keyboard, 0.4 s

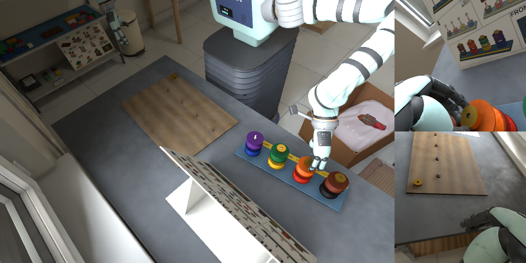R -361 598 1019, 30 89 33, 2 34 -94, 81, tips 13 -10 103, 18 89 104, 3 90 105. L 291 654 363, 1 100 -1, 4 1 100, 12, tips 5 -28 102, 20 -57 107, 4 -48 103. Base. Camera 1500, -6 80 60, 100 7 0

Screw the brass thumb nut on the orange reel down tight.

L> d1 e5 z20 thumb 1 10 1 index 0 -7 0 middle 0 -13 1
